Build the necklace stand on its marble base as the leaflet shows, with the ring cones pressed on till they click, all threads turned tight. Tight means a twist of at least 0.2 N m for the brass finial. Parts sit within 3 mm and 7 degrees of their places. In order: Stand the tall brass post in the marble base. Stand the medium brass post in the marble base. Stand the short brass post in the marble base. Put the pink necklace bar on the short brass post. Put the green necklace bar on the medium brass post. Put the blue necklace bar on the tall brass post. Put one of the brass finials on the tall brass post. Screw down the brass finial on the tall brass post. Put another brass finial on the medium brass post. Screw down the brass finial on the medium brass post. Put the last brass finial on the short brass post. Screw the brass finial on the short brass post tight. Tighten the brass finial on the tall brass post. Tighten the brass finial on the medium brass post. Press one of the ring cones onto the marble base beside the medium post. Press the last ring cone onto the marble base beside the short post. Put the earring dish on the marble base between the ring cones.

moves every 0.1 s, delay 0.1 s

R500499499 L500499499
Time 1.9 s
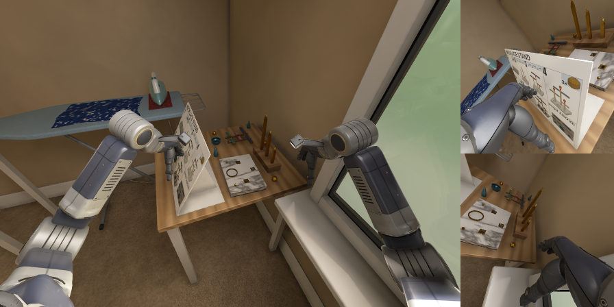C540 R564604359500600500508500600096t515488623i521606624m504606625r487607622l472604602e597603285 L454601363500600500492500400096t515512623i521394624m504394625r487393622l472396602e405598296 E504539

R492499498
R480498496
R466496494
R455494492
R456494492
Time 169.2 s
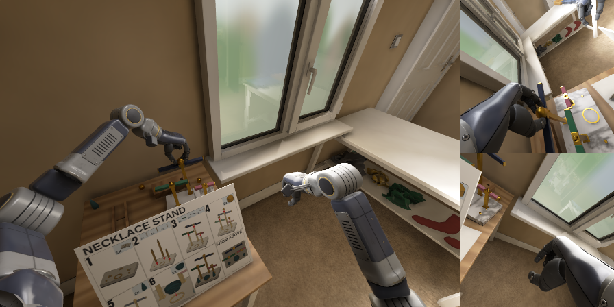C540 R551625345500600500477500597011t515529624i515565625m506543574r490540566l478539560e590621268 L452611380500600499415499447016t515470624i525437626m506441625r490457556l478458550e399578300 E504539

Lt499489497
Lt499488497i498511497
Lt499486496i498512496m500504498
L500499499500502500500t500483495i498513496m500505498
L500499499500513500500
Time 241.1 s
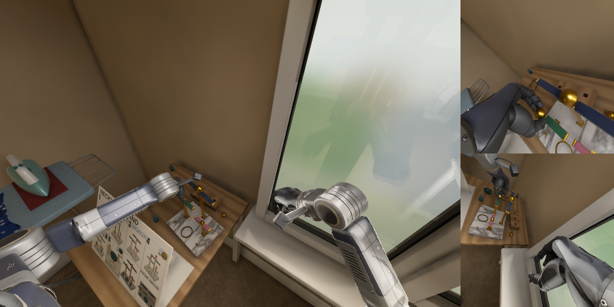C540 R538621326500600500465500594011t515529624i515565625m506543574r490540566l478539560e586626263 L451652368511599503529500404018t516470624i524436626m507437625r490459558l479459552e394594287 E504539

L500498500501519499500t500499500i500501500m500501500r500500501l500500501
L500499500501505499500t500501500i500499500m500499500l500501501
L501499500500501499500t500502500i500497500m500497500
L501499499499492500500t500503500i500496500m500496500
L501499499500474500500
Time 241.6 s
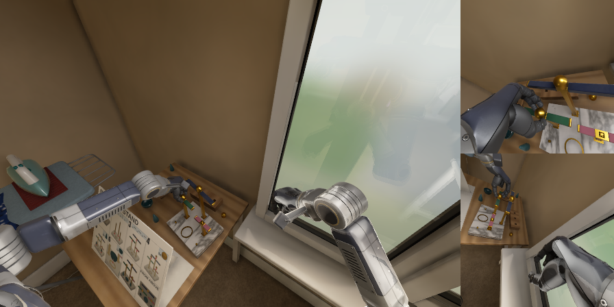C540 R538621326500600500465500594011t515529624i515565625m506543574r490540566l478539560e586626263 L450652368512599499494500400022t516472624i524434626m507435625r490459558l478460553e389587284 E504539

L501500498500460500500t500501500e520524511
L500499499500453501500i500499500m500498500r500500502l501501502
L501499499500451501500t500501500r500502503l501502503e535518528
L501500499500450501500i500500499r500501506l501501505
L501499499500450501500l500500504e543511531
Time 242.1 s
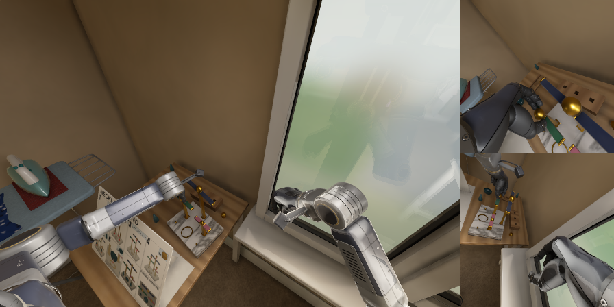C540 R538621326500600500465500594011t515529624i515565625m506543574r490540566l478539560e586626263 L451652368510599507559499419028t516474624i524431626m507431626r490460560l479461555e401598291 E504539

L501499498500450501500r500499503
L501499498500450501500r500500502l500500502e546503527
L501500498500451501500
L502499498500458501500t499496500i500504500m500506500
L502500498500476500500
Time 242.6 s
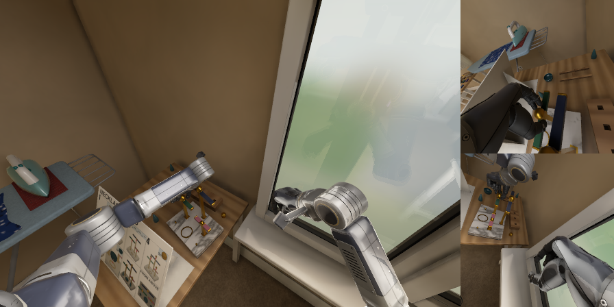C540 R538621326500600500465500594011t515529624i515565625m506543574r490540566l478539560e586626263 L450652368500599513600500499029t516475624i524431625m507431626r490460566l479461559e424602305 E504539

L500499499t500496500i500504500m500506499
Lt500496500i500504500m500500499
Lt500499500i499500500m500502499
Lt501492498i499502499m499505498r500499499l500500499
Lt501488496i499505498m499508497r500500497l501500497
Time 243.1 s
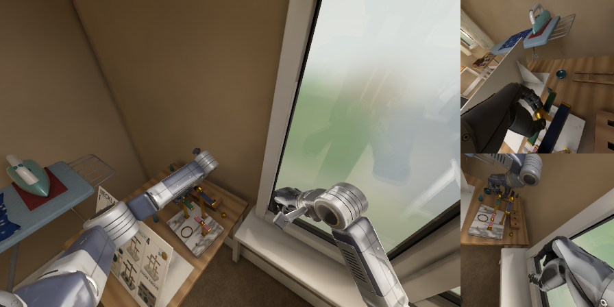C540 R538621326500600500465500594011t515529624i515565625m506543574r490540566l478539560e586626263 L451652368497599512598500520021t515472625i524435625m507435625r490460566l479461560e429602308 E504539

L500499499500506500500m500507498
L499499499500524500500t501489497i499506499m500507498r500500497l501499497e479499492
L498499498500541500500r500500497l501500497
L498499498500548500500t499488497l500500498e457499479
L499499499500549500500r499500497l500500498
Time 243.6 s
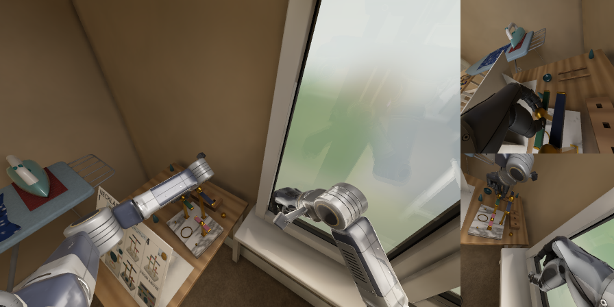C540 R538622326500600500465500594011t515529624i515565625m506543574r490540566l478539560e585626262 L450652368501599512599500487019t516470624i523436625m506437625r491460561l479461555e420602303 E504539

L499499500500548500500t499487496i499506498l500500498e458492474
L499499500500548500500t499485496i499507498m500507498r500499497l500499498
L499500500500549500500t499484495i499508498m500508497e462485472
L500499500500548499500l500499499
L500499500500547499500r499499499l500499499e472476482
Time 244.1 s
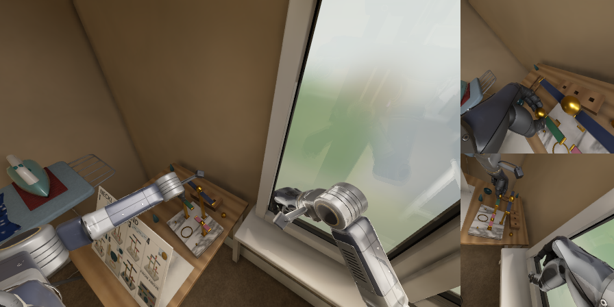C540 R538621326500600500465500594011t515529624i515565625m506543574r490540566l478539560e586626263 L450652368510599505542500409018t516470624i523436625m506437625r490459557l479460552e399597290 E504539

L500499500500542499500t499489497i499505498m500506498r500499499
L499499501501525499500t500497499i500501499m500502499r501500500
L500499501501509499500t500501500i500499500m500499500r500501501l500501501
Lt500502500i500498500m500498500
L500499499500496500500t500503500i500497500m500497500
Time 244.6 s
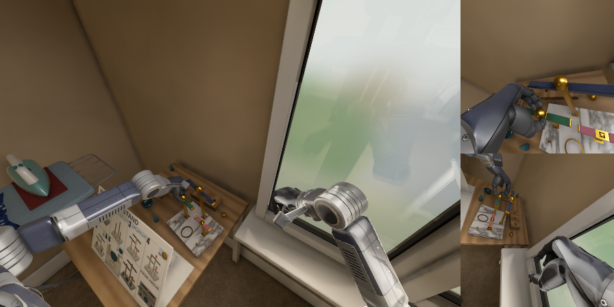C540 R538621326500600500465500594011t515529624i515565625m506543574r490540566l478539560e586625263 L451652368513599499494500400021t516472624i524435625m506436626r491460557l478460552e390588284 E504539

L501499499500479501500t500503500i500497500m500497500e509511505
L502499498500463500500t500502500m500497500
L502499499500454500500m500497500r500500503l500500503e526523518
L501500499500451500500r500500504
L501499499500450501500r500501504e538516530
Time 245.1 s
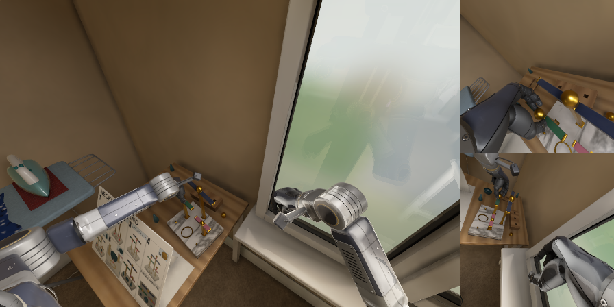C540 R539622326500600500465500594011t515529624i515565625m506543574r490540566l478539560e586626263 L451652368511599506547499412028t515475624i524432625m506431625r490460560l478460554e396596288 E504539

L501499498500450501500r500499504l501500502
L501499499500451501500r500499504e545507531
L502500498499451501500l500500502
L502499498500450501500r500500502l500500502
L502499498500453500500t500497500i500503500m500504500l500501503e543497522
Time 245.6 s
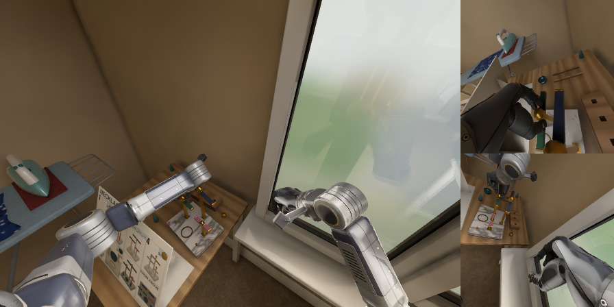C540 R538621326500600500465500594011t515529624i515565625m506543574r490540566l478539560e586626263 L451652368502599512599500484029t515475624i524432625m506431626r490459565l478460557e418602302 E504539

L501499498500470500500t500496500i500504500m500505500
Lt500496500i500505500m500506500
Lt499496500i500505500m500500499
L500499499500500500500t499500500i500501500m500502499
L500500499t500494498i499502499m500504498r500500499l501500499
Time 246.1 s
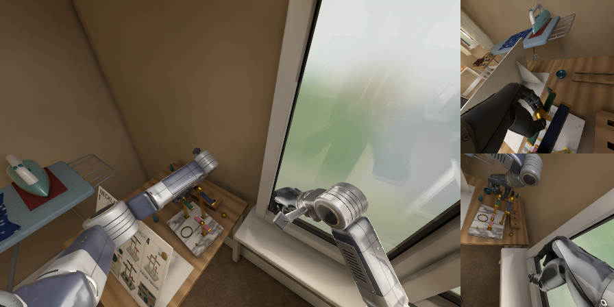C540 R538621326500600500465500594011t515529624i515565625m506543574r490540566l478539560e586626263 L451652368497599512598500520021t515472624i524436626m506435626r490460566l478461560e429601308 E504539

Lt501488497i499505498m500507498r500500497l501500497
hold
Lr500500497l501500497
L500499499500510500500i499505499r500500497l501500497
L500499499500529500500r500500497
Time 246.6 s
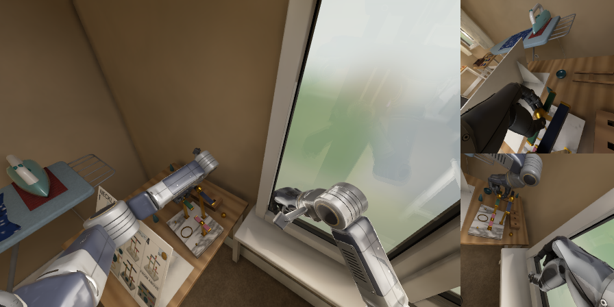C540 R538621326500600500465500594011t515529624i515565625m506543574r490540566l478539560e586626263 L451652368497599512598500519019t516470624i524436625m507436625r490460562l479461556e429601308 E504539

L499499499500543500500r500500497l500500498e463501482
L498499499500548500500
L498499499500548500500r500499497l500499498e456495476
L499499499500548499500
L500499499500549499500t499488496i499506498m499507498e459488472
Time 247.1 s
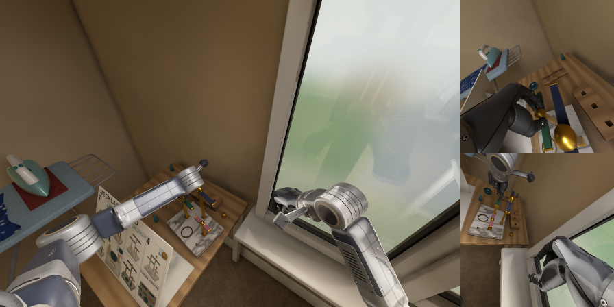C540 R538621326500600500465500594011t515529624i515565625m506543574r490540566l478539560e586625263 L451652368507599510581500442019t516470624i523436625m507436625r491459558l479460553e411601298 E504539

L500499500500549500500t500486496i499507498r499499499l500499499
L500499500501548500500t500484495i499508497m500508497r499499499e468480476
L500499500500547499500
L500499500500539499500t500491498i500505499m500505499
L500499500501521499500t500498500i500501500m499501500e491485498
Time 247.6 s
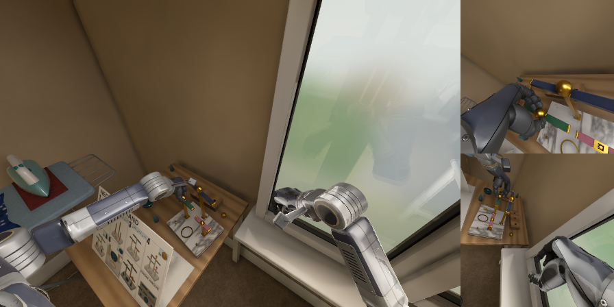C540 R539622326500600500465500594011t515529624i515565625m506543574r490540566l478539560e586626263 L451652368512599500506499400018t516470624i523436625m506436625r490458557l479459552e392592285 E504539

L500499500501507499500t500501500i500499500m499499500
Lt500502500i499497500m500497500
L500499499500493500500t500503500i499496500m500496500
L500499499500474500500i500497500
L501499499500459500500m500498500r500501502l500501502e522525513
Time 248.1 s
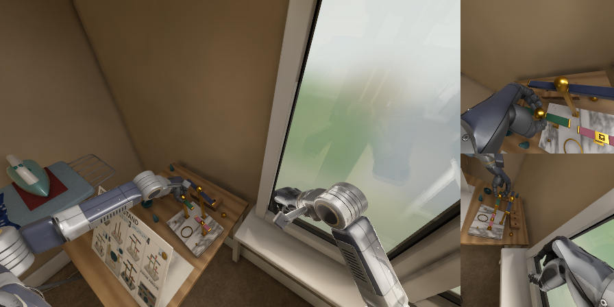C540 R538621326500600500465500594011t515529624i515565625m506543574r490540566l478539560e586626263 L450652368512599500503500400026t516473624i523432625m506433625r490458557l479459552e390589284 E504539

L501499499500452501500t499501500r500501504l501503503
L502499499500451501500t499501500l500501505e535518528
L502500499500450501500m501500500r500499504l500500503
L501499499500450501500r500499504l500500502e543510531
L501499498500450500500l501500502
